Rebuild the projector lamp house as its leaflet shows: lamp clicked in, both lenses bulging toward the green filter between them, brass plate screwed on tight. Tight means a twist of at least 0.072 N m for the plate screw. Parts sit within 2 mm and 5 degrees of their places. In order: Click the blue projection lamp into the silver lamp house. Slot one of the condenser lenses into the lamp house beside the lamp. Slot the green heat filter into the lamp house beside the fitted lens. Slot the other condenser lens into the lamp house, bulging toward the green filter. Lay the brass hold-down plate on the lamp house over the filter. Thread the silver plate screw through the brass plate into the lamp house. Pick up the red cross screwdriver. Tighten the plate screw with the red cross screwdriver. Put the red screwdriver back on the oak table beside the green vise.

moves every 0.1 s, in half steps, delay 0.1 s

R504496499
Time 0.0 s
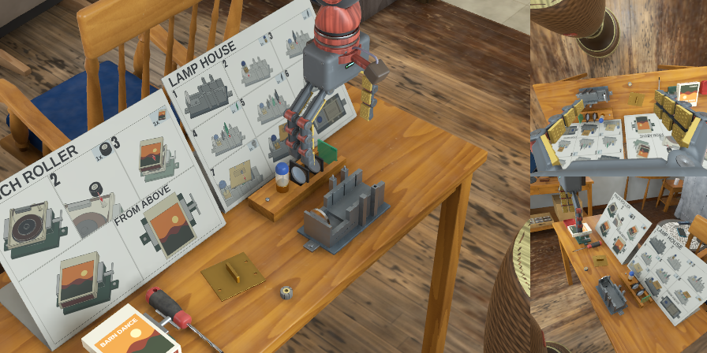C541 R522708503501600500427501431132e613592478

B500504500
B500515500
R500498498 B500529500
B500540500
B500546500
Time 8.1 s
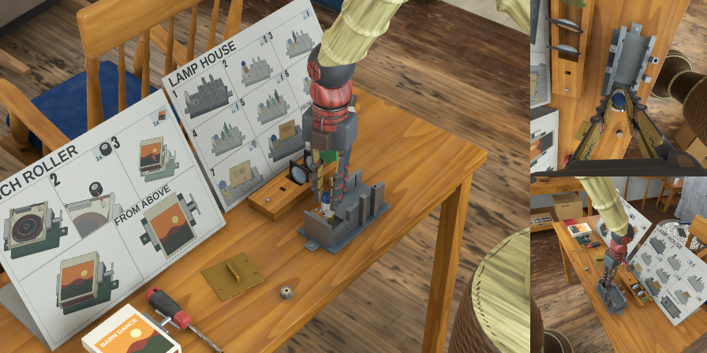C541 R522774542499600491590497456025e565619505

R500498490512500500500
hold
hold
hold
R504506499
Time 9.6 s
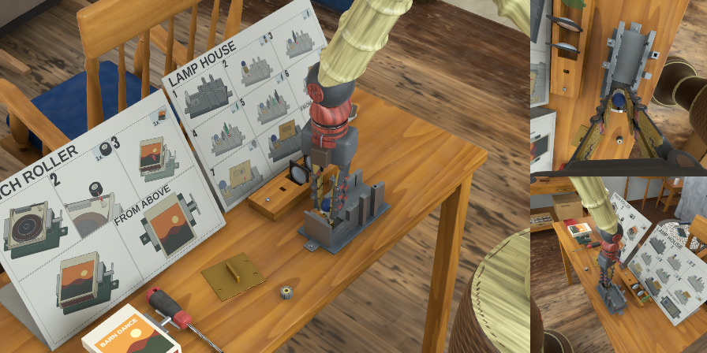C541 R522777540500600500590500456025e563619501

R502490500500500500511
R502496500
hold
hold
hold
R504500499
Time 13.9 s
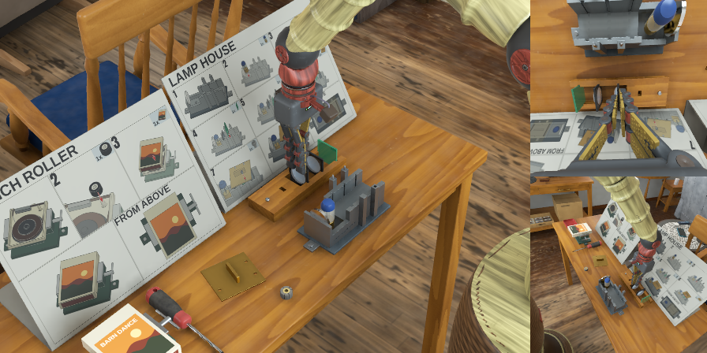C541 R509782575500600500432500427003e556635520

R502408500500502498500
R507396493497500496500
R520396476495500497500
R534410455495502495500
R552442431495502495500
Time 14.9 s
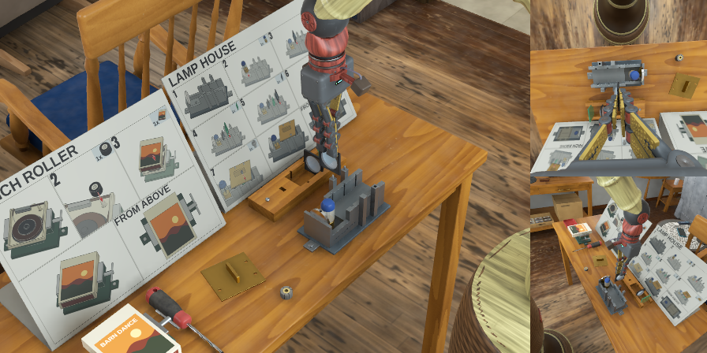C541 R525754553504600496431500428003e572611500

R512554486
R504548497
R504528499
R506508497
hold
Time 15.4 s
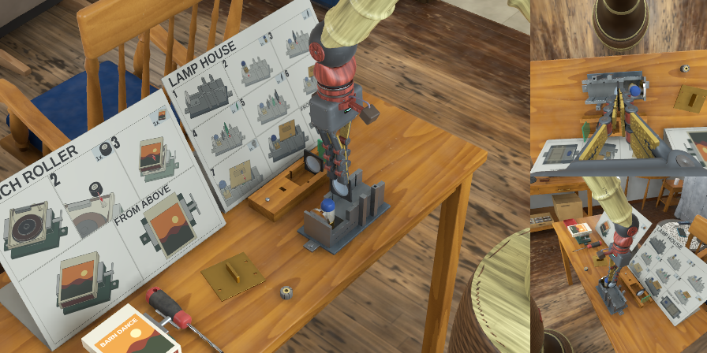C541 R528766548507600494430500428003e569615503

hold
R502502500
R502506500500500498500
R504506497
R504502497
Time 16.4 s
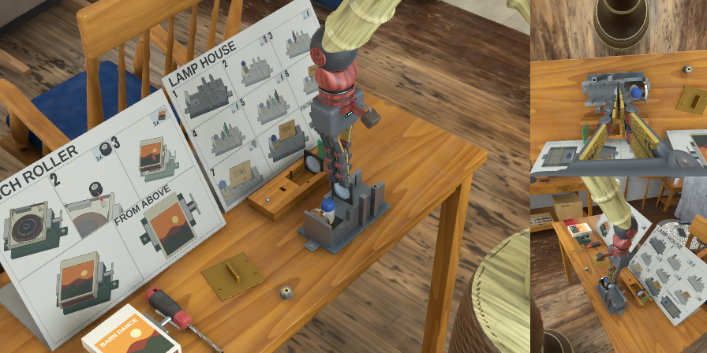C541 R529767548507600494430501428003e568616503

R504500497510500508500
R506500497510498510500
R506502497508496509500
hold
R502504500
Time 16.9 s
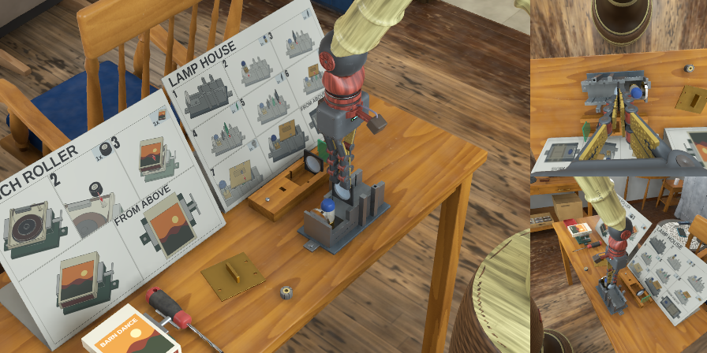C541 R529767548502600499431501428003e571614501

hold
hold
R502498498
R502492498500502500500
R500486500495502495500
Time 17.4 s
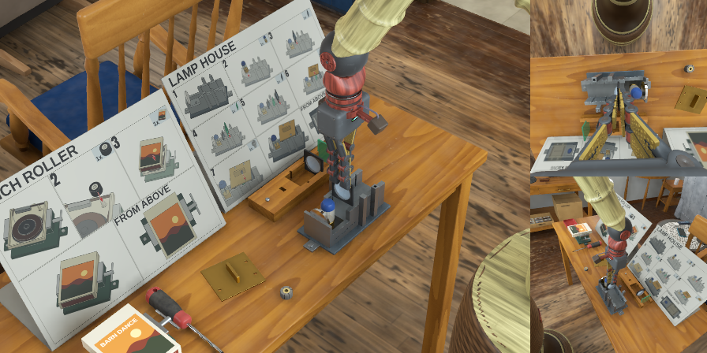C541 R529767548502600499432501427003e571614501

R496484503490502490500
hold
hold
R504496497500500500500
hold
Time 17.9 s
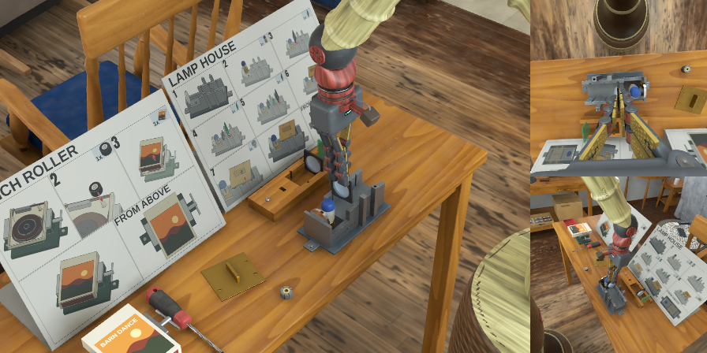C541 R528766548507600495431501428003e569615502

hold
R502498500503500504500
R502498500507500507500
R504502499
R504504499503500504500
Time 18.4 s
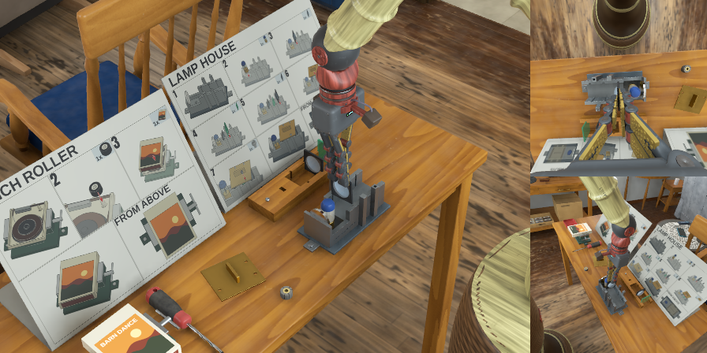C541 R528766548505600497431501428003e570614501

R504506499
R502502502
R504500501
R505498503
R503498504
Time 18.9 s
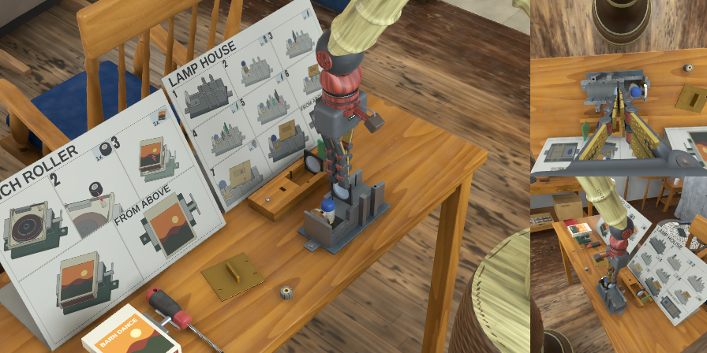C541 R528767548503600498431501428003e570614501

R501498504
R502500500505500503500
R507502497509500506500
R507500495510500508500
R507500497505498507500
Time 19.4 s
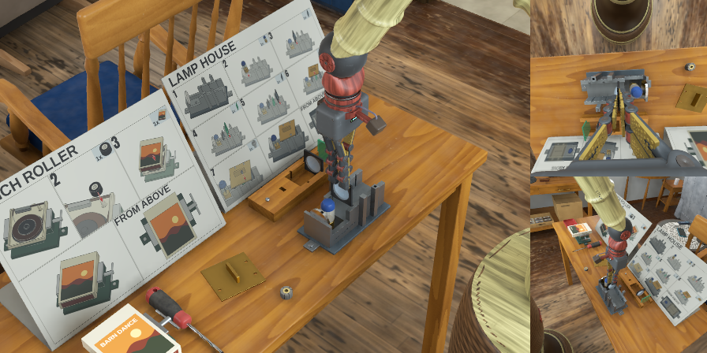C541 R529768548501600501431501428003e571614501

R504500497503498504500
hold
R502496500
hold
hold
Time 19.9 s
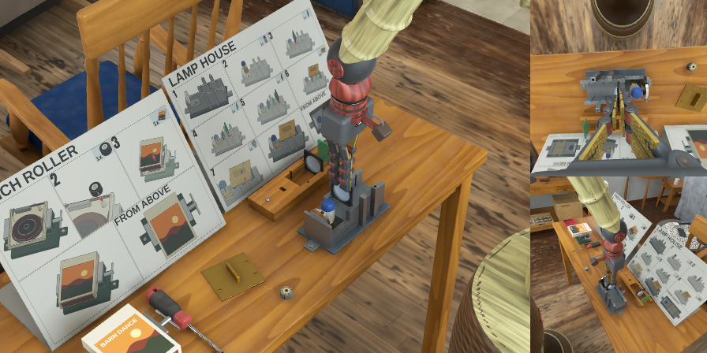C541 R529768548498600504431501427003e572613500

hold
R502510498
R502524498
R504530497500498502500
R504526499500498502510
R504514497500500502507
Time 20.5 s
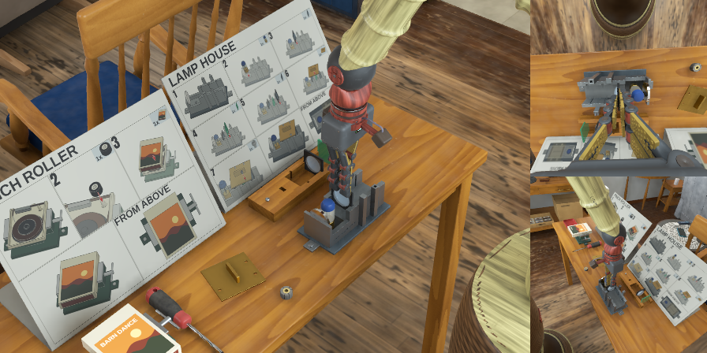C541 R529773547498600504432501427003e570616501

hold
hold
hold
hold
R502498502
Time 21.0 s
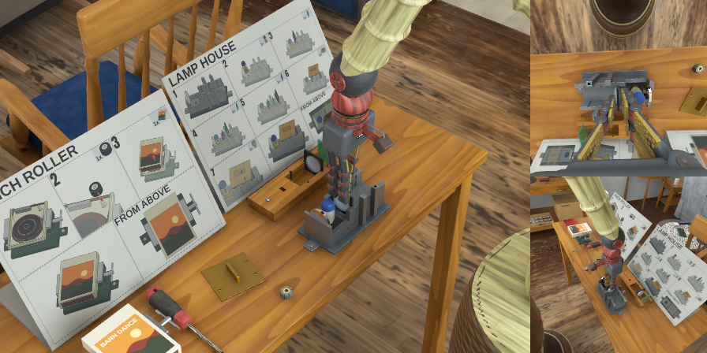C541 R530775547497600504432501427013e570617502

hold
hold
hold
R502470500500500500507
R501448506
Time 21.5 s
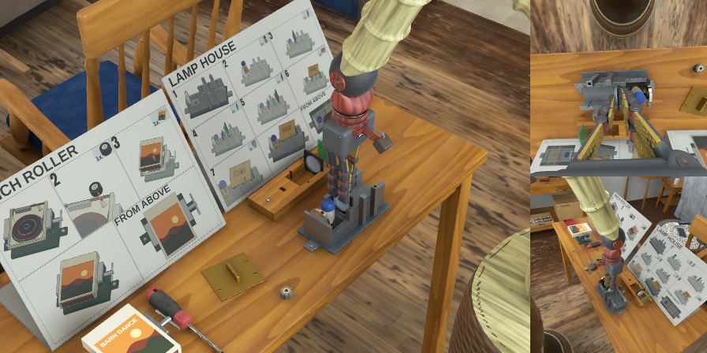C541 R530775547497600504432501427013e570617502

R498446541500500500500
R496468578498500498500
R490486608
R489496616497500496500
R489498616
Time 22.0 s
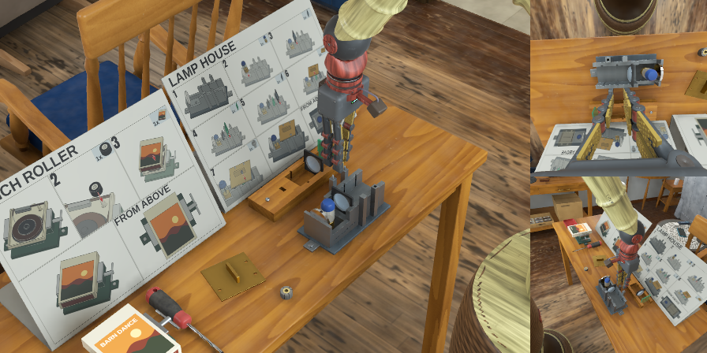C541 R527766564498600503432500427020e572616506

R491496614500500498500
R493508603498500498500
R493522591
R495540558
R499544525502500500500
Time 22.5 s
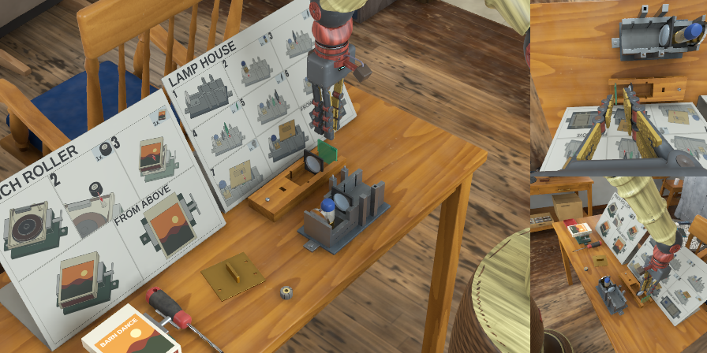C541 R525770590500600499432499427020e568629523

R500530502
hold
hold
hold
R502498498
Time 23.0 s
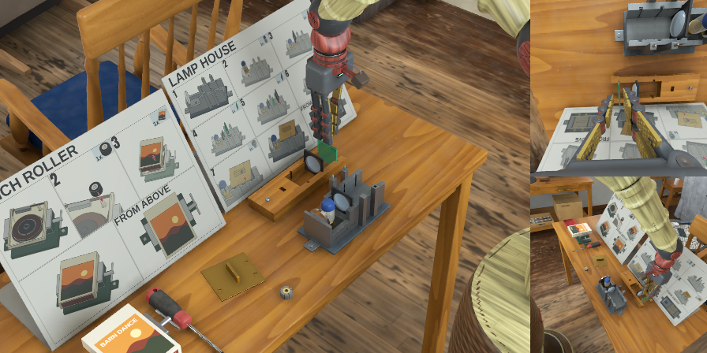C541 R524775592500600500432500427020e566634527

hold
R502498498
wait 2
R499514496
R499530496500500500480
R500540498
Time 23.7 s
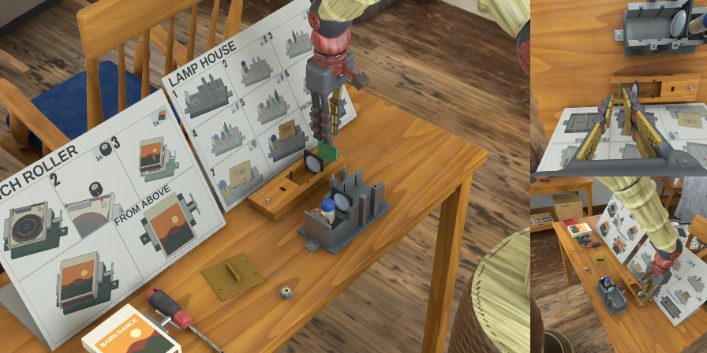C541 R524776592500600500432500427020e566634527

R500530500
R502518498
hold
hold
hold
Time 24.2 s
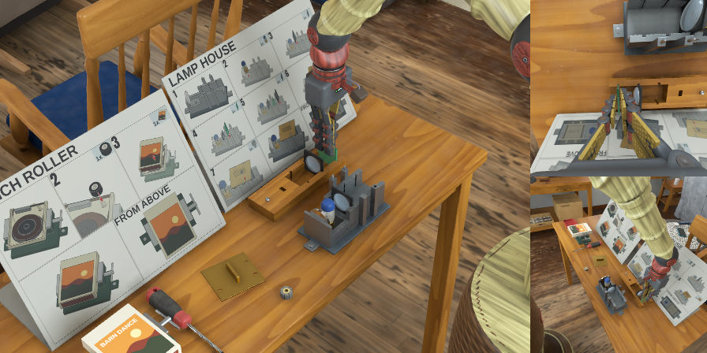C541 R524784592500600500432500427004e564638529

hold
hold
R502474498
R502448498
R502418498500500498500
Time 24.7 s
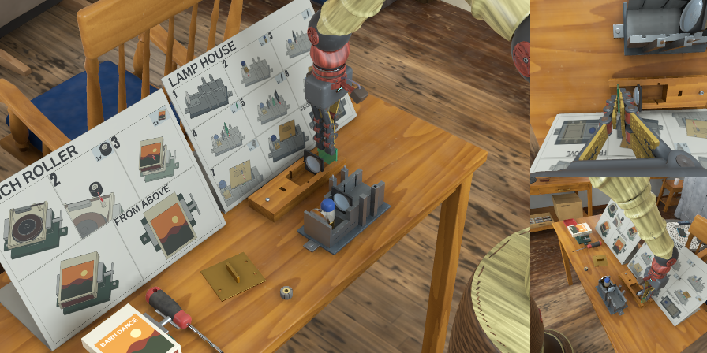C541 R524783592500600500432500427003e565638529

R503404493497500496500
R506400479495500497500
R512412457495500497500
R519438429495502495500
R525466408495502495500
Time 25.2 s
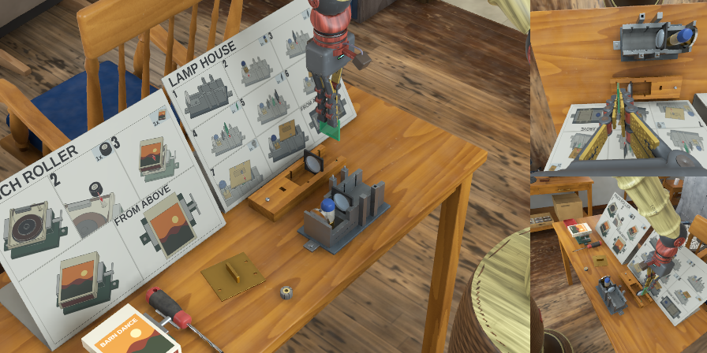C541 R525761588502600499432500427003e570624520

R529488397495500495500
R529496397495500495500
R529498397
R527504403495500497500
R520524433495500497500
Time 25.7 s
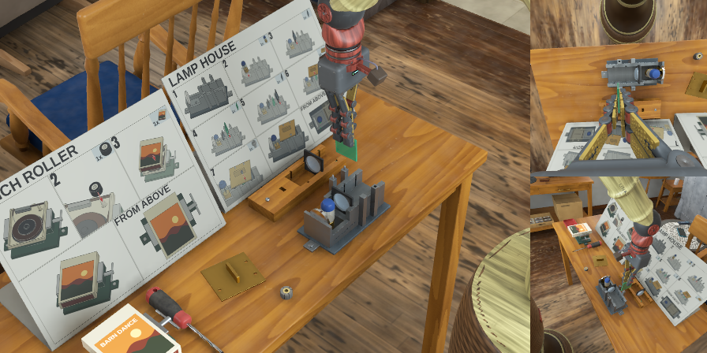C541 R532757563505600496431501427003e574613505

R510544468
R503554493
R500546502
R504526499
hold
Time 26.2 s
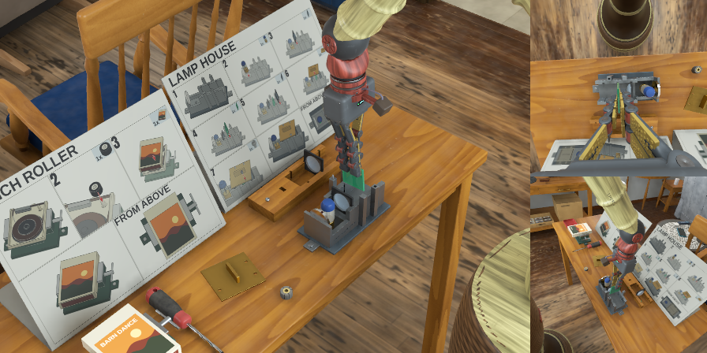C541 R534767554507600494431501427003e571616506

hold
hold
hold
hold
R500498502
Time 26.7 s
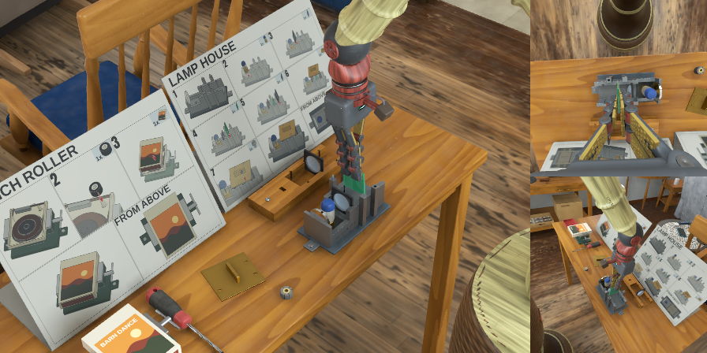C541 R535768554507600494431501427003e571617506

hold
R502496502
hold
hold
hold
